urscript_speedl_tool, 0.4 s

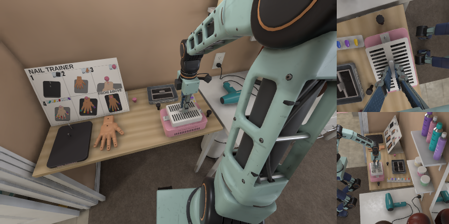R 77 475 451, 0 100 -1, 28 -1 -96, 12. Base. Camera 598, 0 75 66, 100 0 0

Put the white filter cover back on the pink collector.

speedl(in_tool([0.000, 0.000, 0.000, 0.00, 0.00, 0.00]), a=5)
rq_move(188)
set_base([0.000, 0.000, 0.000])
